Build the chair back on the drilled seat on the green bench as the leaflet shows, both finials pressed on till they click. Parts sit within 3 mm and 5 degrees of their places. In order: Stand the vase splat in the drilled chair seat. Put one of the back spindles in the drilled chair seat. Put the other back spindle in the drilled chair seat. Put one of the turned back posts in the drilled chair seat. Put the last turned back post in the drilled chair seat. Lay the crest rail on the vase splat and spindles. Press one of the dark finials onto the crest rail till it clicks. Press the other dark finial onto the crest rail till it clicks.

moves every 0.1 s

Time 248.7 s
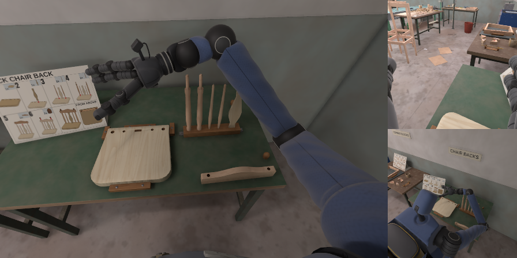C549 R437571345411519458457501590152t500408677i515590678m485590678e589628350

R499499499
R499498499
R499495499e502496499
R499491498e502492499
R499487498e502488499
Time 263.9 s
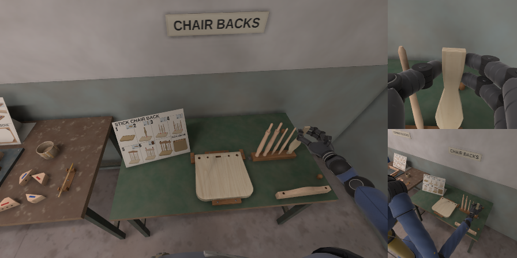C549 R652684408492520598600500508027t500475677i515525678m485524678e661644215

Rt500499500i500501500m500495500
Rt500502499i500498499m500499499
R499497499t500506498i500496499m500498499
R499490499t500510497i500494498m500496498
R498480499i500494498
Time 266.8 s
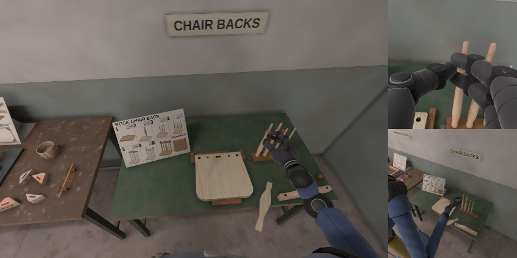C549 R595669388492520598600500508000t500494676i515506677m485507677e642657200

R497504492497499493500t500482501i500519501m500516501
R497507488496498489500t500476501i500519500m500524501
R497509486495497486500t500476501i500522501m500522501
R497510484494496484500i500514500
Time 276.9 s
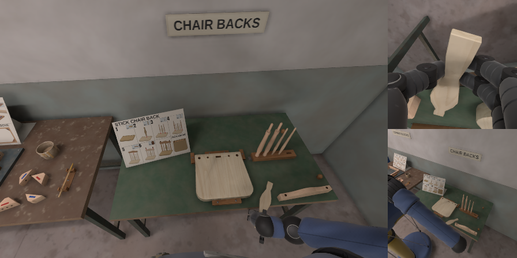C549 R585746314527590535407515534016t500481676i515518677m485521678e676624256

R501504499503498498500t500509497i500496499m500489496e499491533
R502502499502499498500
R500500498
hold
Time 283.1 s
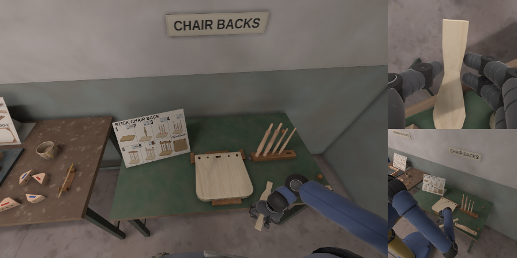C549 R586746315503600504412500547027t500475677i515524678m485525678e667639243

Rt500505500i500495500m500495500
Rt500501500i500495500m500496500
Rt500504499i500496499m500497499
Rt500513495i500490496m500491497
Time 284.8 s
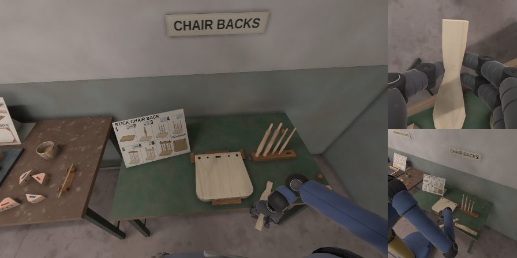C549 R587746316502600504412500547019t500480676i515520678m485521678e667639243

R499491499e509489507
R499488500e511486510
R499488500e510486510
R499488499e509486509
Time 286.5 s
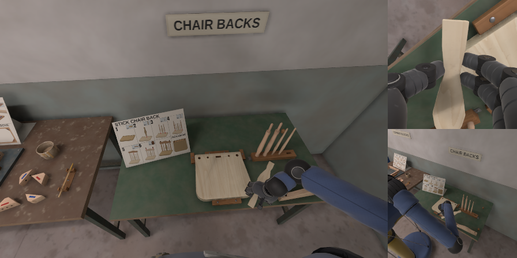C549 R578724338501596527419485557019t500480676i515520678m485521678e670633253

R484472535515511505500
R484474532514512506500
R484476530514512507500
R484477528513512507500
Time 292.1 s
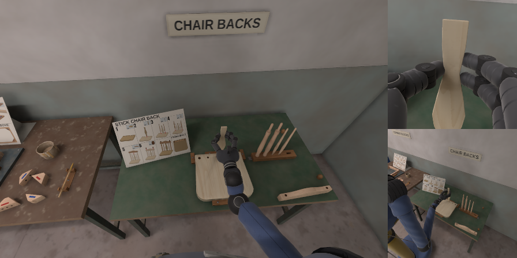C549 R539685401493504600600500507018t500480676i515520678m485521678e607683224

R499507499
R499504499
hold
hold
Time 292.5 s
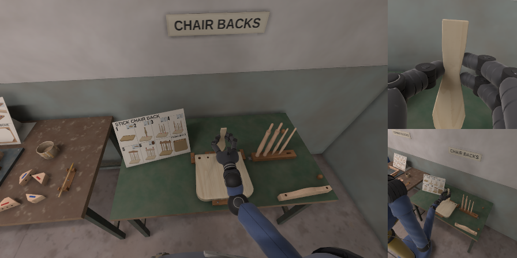C549 R539688401493504600600500507018t500480676i515520678m485521678e607683224

hold
R499503499
R499508499t500522491i500481493m500482493
R499511499
R499511499
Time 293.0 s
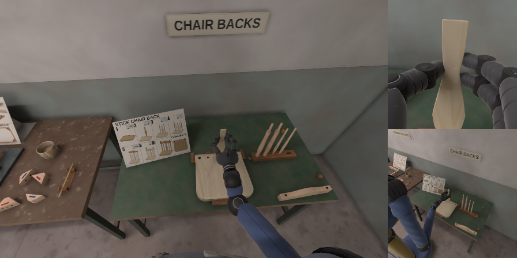C549 R539691401493504600600500507018t500480676i515520678m485521678e606683224

R499507499
hold
hold
R499499499t500511496i500490497m500491497
Rt500499500i500499500m500499500
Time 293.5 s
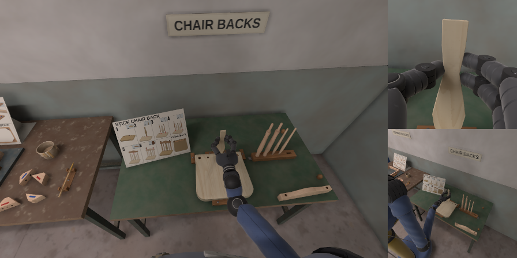C549 R539693401493504600600500507020t500479676i515521678m485521678e606683224

Rt500499500i500501500m500501500
Rt500498500i500503500m500503500
Rt500497500i500504500m500504500
Rt500492500i500508500m500508500
Rt500489500i500510500m500510500
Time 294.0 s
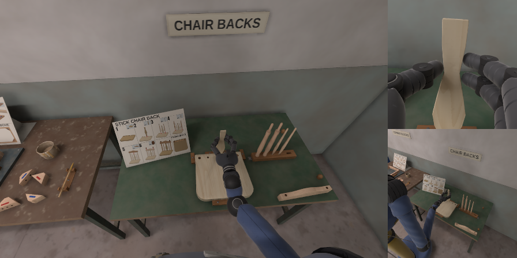C549 R539693401493504600600500507029t500474677i515525678m485526678e606683224

R499498498t500492500i500508500m500507500
R500498491e505497495
R501498482t500505500i500494500m500495500e508495488
R505498470t500505500i500494500m500495500e513492477
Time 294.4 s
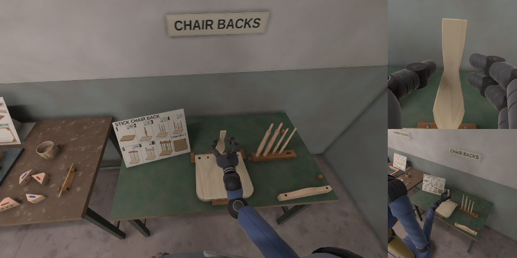C549 R539693398493504600600500507042t500467677i515532679m485532678e607683221

R511500463500499499500t500505500i500494500m500495500e521487470
R526503471500497499500t500501500i500498500m500499500e538479476
R542507484500495500500t500506499i500495499m500496499e553472487
R552509494500493500500t500502500i500499500m500497500
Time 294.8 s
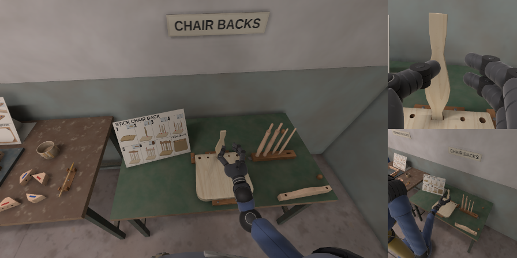C549 R550695387489505599599499511032t500472677i515526678m485527678e622675212

R552509498500492500500t500504499i500496499m500496499
R554508499500492500500t500499500i500501500m500499500
R553509498500493500500e551463503
R552509499500493500500
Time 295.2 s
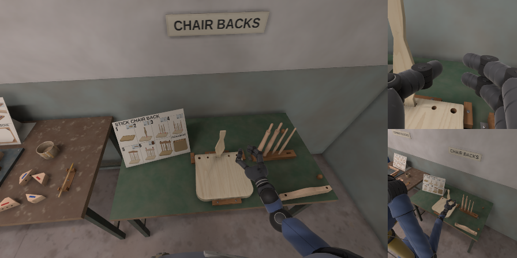C549 R572699386478505597598500522027t500474676i515524678m485524678e644660212

R552509501500493499500
R553509503499493499500
R553509504499493500500e534467511
R553508507499493500500
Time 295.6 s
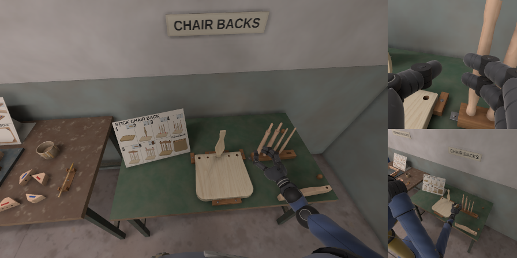C549 R594704387468506595595500532028t500474676i515525678m485525678e659646215

R552508508500493500500
R552509509499493500500
R551509510499493499500
R551508511500493499500e515484522
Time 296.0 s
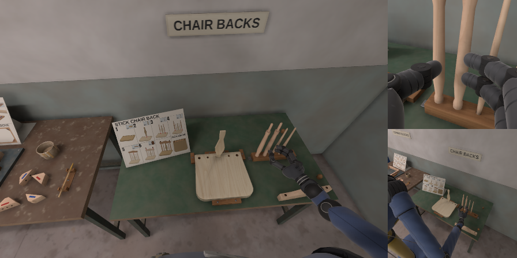C549 R616708391458507591591500542028t500474676i515525678m485525678e667637221

R550508511499493500500
R547508511499493499500
R544506510499494499500
R533504507499496500500
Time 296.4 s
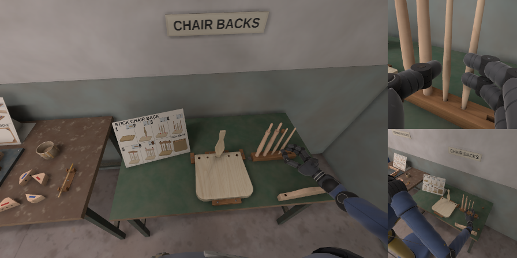C549 R636712396449508586586500551028t500474676i515525678m485525678e671633231

R521502504500497500500
R510501501
hold
hold
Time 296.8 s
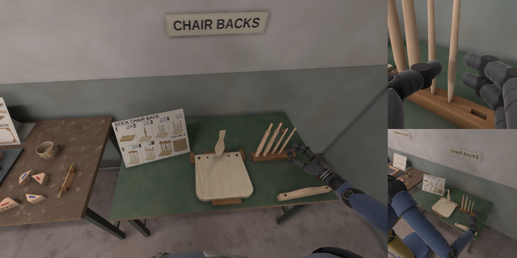C549 R642713397447507584585500553028t500474676i515525678m485525678e671633234

hold
R496502505
R493506510t500503500i500496500m500497500
R490507514t500501500i500498500m500499500
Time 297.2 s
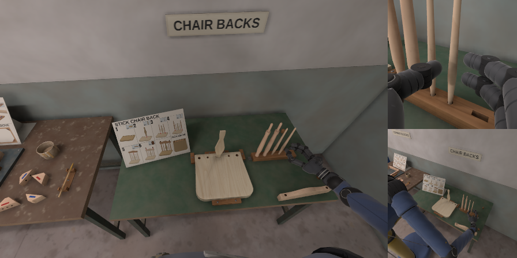C549 R641715399447507584585500553028t500474676i515525678m485524678e670635236

R490506515t500504499i500496499m500497499
R490504514t500500501i500499500m500501500
R491502512t500503500i500497500m500498500
R494500507t500501501m500499501
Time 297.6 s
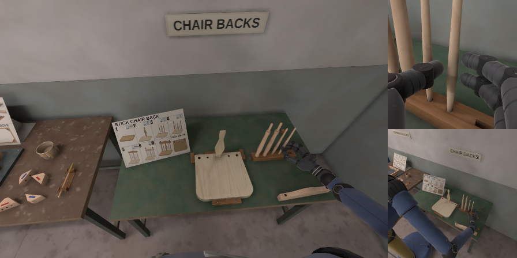C549 R637717405447507585585500553023t500476676i515522678m485523677e666639241

R497498502t500505500i500496500m500497501
Ri500495500m500496500
Rt500505500m500495500
Rt500505500i500495500m500495500
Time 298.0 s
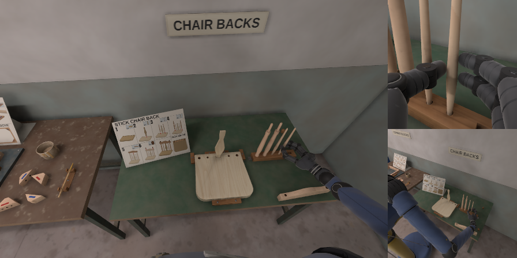C549 R637717406447507585585500553014t500481676i515517678m485519678e666639241

Rt500502500i500495500m500495500
Ri500499499m500499499
Rt500504498i500497499m500497499
Rt500506497i500498498
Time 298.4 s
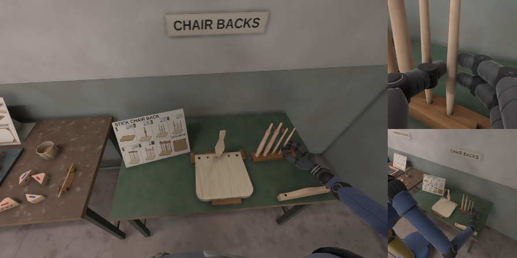C549 R637717406447508585585500553012t500482677i515516678m485517678e666639241

R499494499t500506498i500496499m500496499
R499489499e505493502
R499486500e506492501
R499487500e504494500
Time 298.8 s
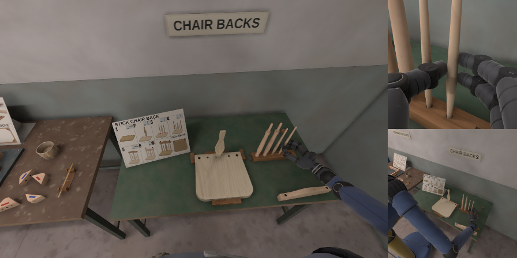C549 R637714406447508585585500553011t500483676i515516678m485517678e668637241

R498491499e501498500
Re500500501
hold
hold
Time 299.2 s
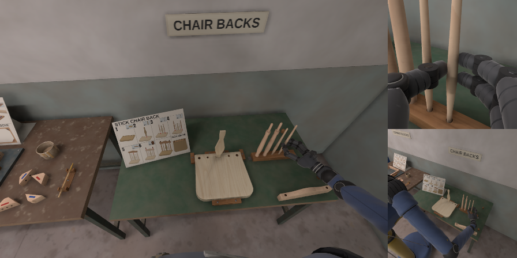C549 R636712406447508585585500553011t500483676i515516678m485517678e669635241

R500490499
R498481497
R489475489500502500500
R478476479500505500500
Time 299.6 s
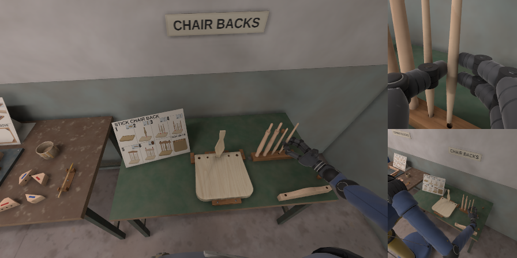C549 R635707405448508585585500552011t500483676i515516678m485517678e672632237

R466484471500507500500
R456493469500508500500
R448498475501509500500e485517471
R444499482501510500500e480524478
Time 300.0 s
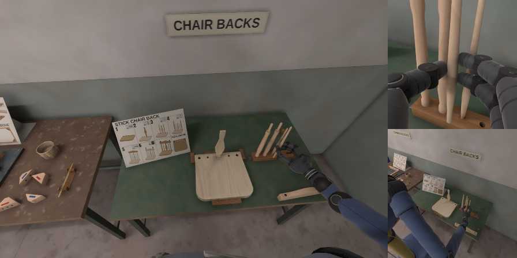C549 R619703394458509590591500542011t500483677i515516678m485517678e670633224

R442499488501510500500e475530483
R441500492501509500500e470534486
R442499494501509500500e466536488
R441499493500509500500
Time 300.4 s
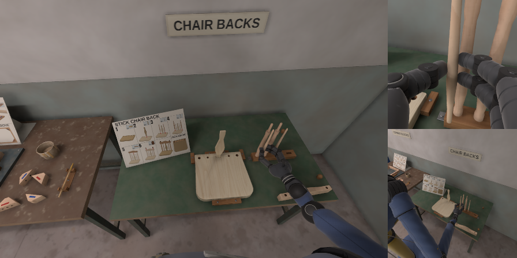C549 R595703390471508595596499529011t500483677i515516678m485517678e659647217

R442499493500509500500
R443499494500509500500
R442499494500509501500e450539493
R442499494500509500500e447537495
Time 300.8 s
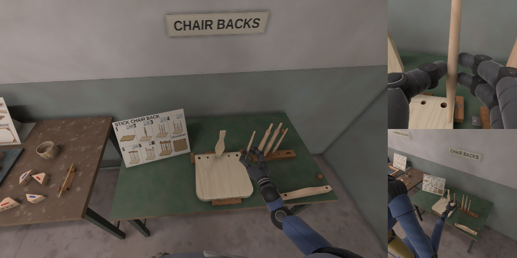C549 R571703388484508598599500516011t500483677i515516678m485517678e639664213

R442499494500509500500e441537495
R441499495501509500500e435537495
R441499497501509500500e430534498
R442499500500509500500e427531501
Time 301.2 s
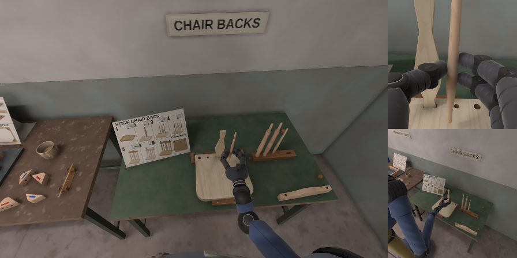C549 R548703387497508600600500503011t500483677i515516678m485517678e612679212

R443499507500510500500e424528508
R445500514500510500500e424525516
R453501521500508500500
R464503524500507500500
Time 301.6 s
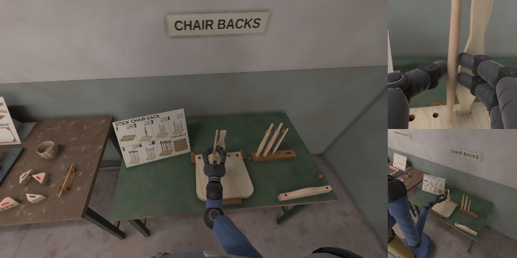C549 R527704393510508599600500490011t500483677i515516678m485517678e582689218

R480507521
R491510514499502500500
R498507507
hold
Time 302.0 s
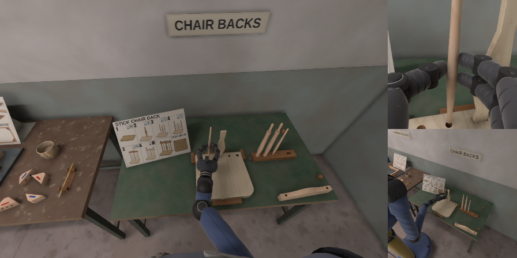C549 R522707399514508599599500486011t500483677i515516678m485517678e571691224

hold
hold
R499503500
R499507500
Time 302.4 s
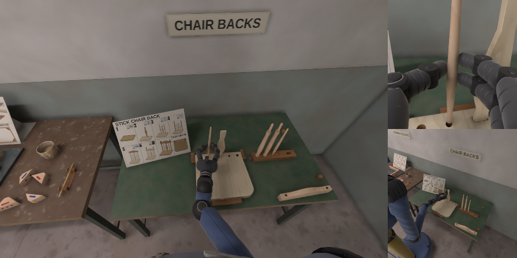C549 R521707399514508599599500486011t500483677i515516678m485517678e571691224

R499509500
R499508499
R500509499
R500511498
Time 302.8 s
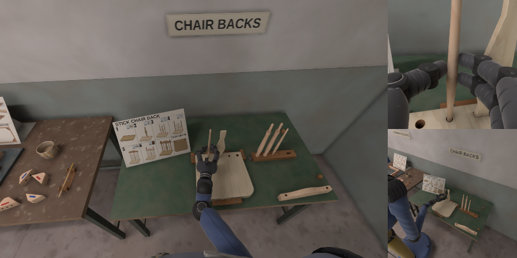C549 R522712400514508599599500486011t500483677i515516678m485517678e570692224

R500512499501500501500e502500503
R499510499
R499506499
hold
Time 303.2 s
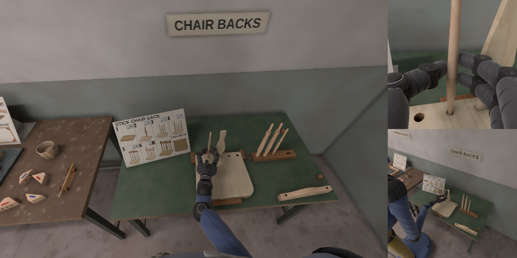C549 R522717399514507599599501486011t500483677i515516678m485518678e570692225

hold
hold
R500498499t500502499i500498499m500498499
Rt500500499i500499500m500499500
R499498499t500498500i500502500m500502500
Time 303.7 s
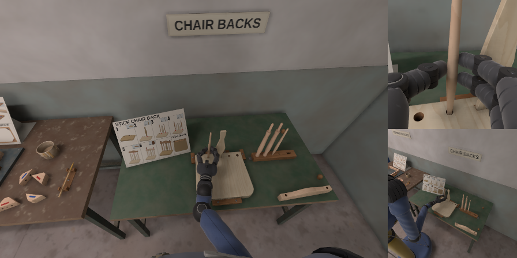C549 R522717399514508599599501486012t500482677i515516678m485518678e570692225

Rt500497500i500503500m500503500
Rt500496500i500505500m500505500
Rt500493500i500508500m500507500
Rm500505500
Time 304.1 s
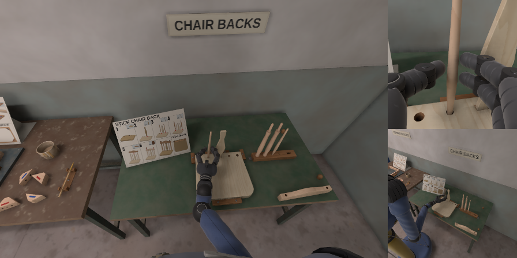C549 R522717399514508599599501486021t500478676i515521678m485522678e570692225

hold
R499498495
R498498488
R497498477
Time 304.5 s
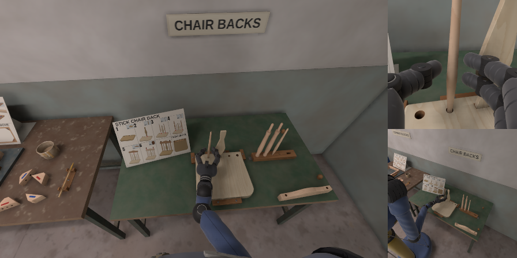C549 R521717397514508599599501486029t500474676i515525678m485525678e571691223

R499498466500499500500
R511497467500497500500e528493473
R531497478501494499500e553489482
R547498491501491499500e569485491
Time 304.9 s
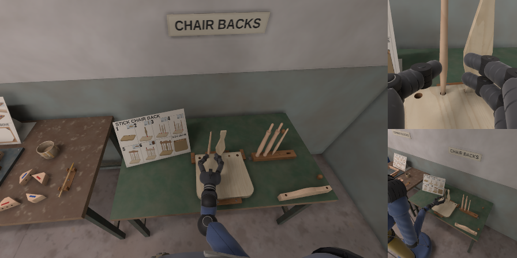C549 R527716386510508599600501490029t500474676i515525678m485525678e582689213

R553498499500490500500e575480496
R554497502500490500500e575477500
R552497502501489500500
R553497501501489500500
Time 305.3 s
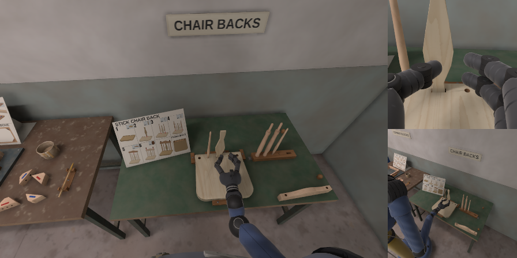C549 R548716386495508600600501505029t500474676i515525678m485525678e611679212

R553496501500490500500
R554497501500490499500e564464506
R553497502500489499500e562461509
R553497502500489500500e556461510
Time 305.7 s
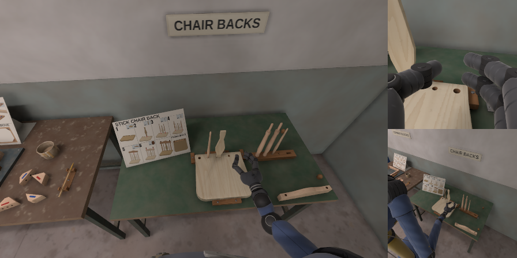C549 R571715387481508598598500520029t500474676i515525678m485525678e637665214

R552497502500490500500e550462510
R553496502500490500500e546463511
R553497502500490500500e541464512
R553497504500490499500
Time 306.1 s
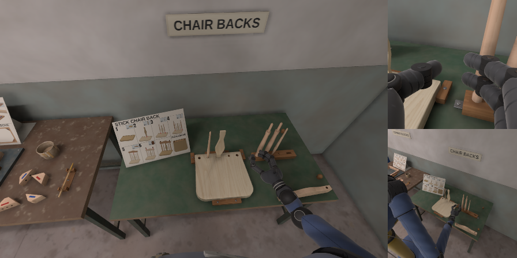C549 R593714388467508594594501534029t500474676i515525678m485525678e656650218

R551497506500490499500
R551497509500490500500
R552497511500490500500e522475523
R548497512500490500500
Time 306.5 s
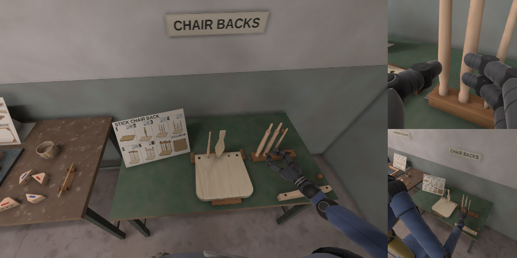C549 R614714391453508588588500547029t500474676i515525678m485525678e667638226

R545497513500491499500
R536497512500493499500
R527496510500495500500
R515498505499497500500
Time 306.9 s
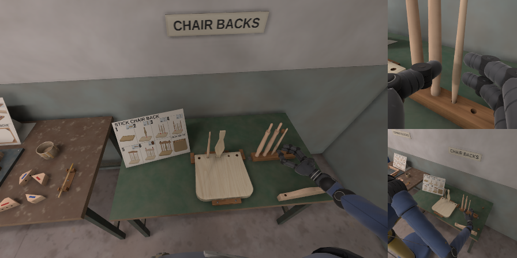C549 R630714396444508582583500556029t500474676i515525678m485525678e671633234

R505498501
R500497500500500499500
hold
hold
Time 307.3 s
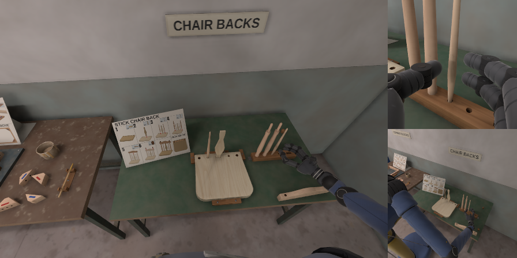C549 R631713397443508582582500557029t500474676i515525678m485525678e671633235

R496503504
R493506510t500504500i500496500m500496500
R489507513t500502499i500497499m500497499
R488506513t500503500i500496500m500497500
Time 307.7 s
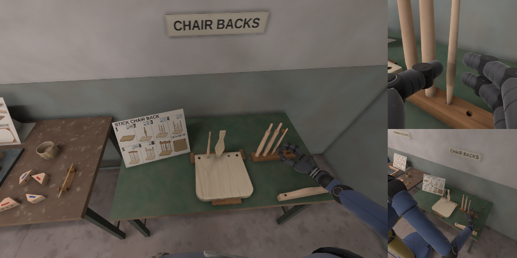C549 R629716400443508582582500557024t500476676i515523678m485523678e669636238

R489504513i500498499m500498499
R491501511t500503499i500497499m500497499
R493500506t500504500i500495500m500495500
R497499502
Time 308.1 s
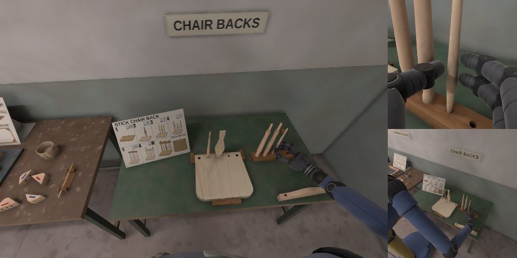C549 R625718405443508582582500557019t500479676i515520677m485520677e666639242

Rt500503501
Rt500504500i500495500m500495500
Rt500501500i500495500m500495500
Ri500499500m500499500
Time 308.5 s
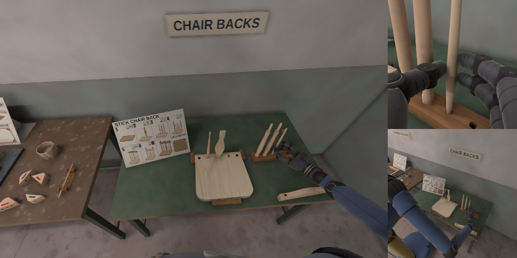C549 R626718405443509582582500557013t500481677i515516679m485517679e666639242

Rt500503499i500498499m500498499
Rt500506498i500498498m500497498
R499497499
R499493499t500506498i500497498m500496498
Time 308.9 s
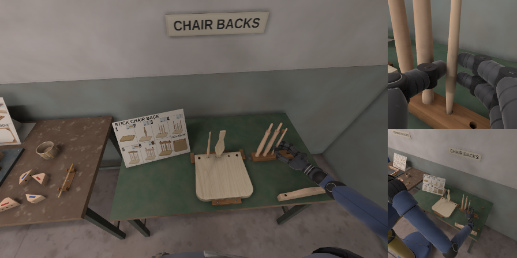C549 R626718405443509582582500557012t500482676i515516678m485517678e666639242

R499489499i500496499e504495502
R499486499
R499487499
R499491499
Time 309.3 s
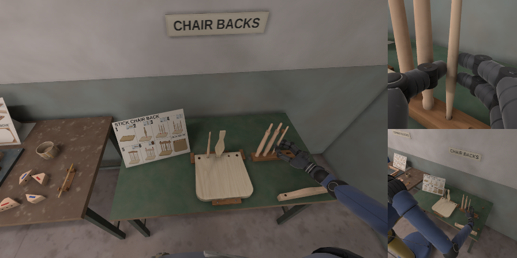C549 R626713405443509582582500557012t500482676i515516678m485517678e669636241

hold
hold
hold
R499491499
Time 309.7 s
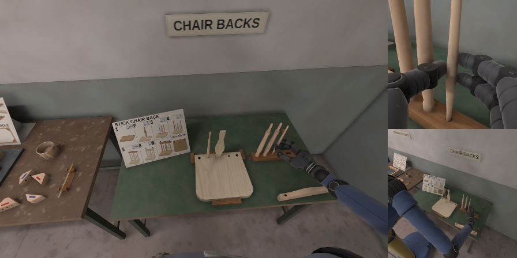C549 R625713405443509582582500557012t500482676i515516678m485517678e669636241

R498483498
R494476491
R488475481500501500500
R480482470500502500500e509487475
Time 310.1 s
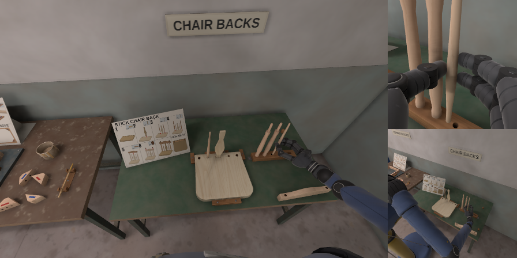C549 R622704400444509582583500556012t500482676i515516678m485517678e673630236

R471492463501502500500e504493473
R460498468501502500500e498502478
R454499481501503501500e491512485
R449499494500503501500
